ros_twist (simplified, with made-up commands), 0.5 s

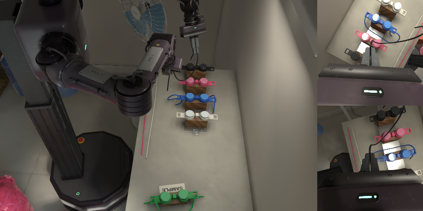R 468 -29 208, 18 46 -87, 93 -37 0, 3. L 606 89 209, 11 -49 -87, -98 -22 0, 3. Base. Camera 304 -945 1057, 8 65 -76, 99 -13 -1

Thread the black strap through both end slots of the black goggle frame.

right_twist: {linear: {x: 0.097, y: 0.196, z: -0.007}, angular: {x: 0.00, y: 0.00, z: -0.11}}
right_gripper: {position: 0.000}
left_twist: {linear: {x: 0.171, y: -0.008, z: -0.009}, angular: {x: 0.00, y: 0.00, z: 0.33}}
left_gripper: {position: 0.000}
cmd_vel: {linear: {x: 0.000, y: 0.000}, angular: {z: 0.000}}
